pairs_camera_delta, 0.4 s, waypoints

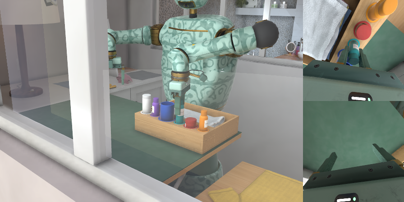R -201 -91 1524, -1 95 30, 100 -2 9, 110. L 107 35 1200, 0 95 30, -41 28 -87, 29. Base. Camera 517, 1 -95 -30

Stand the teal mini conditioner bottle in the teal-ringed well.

R: position x=+0 y=+0 z=+0 grip=-1 | L: position x=+0 y=+6 z=+2 rotation rx=+0.1 ry=+0.0 rz=-0.1 grip=-2 | base forward=+0 left=+0 turn_left=+0.0
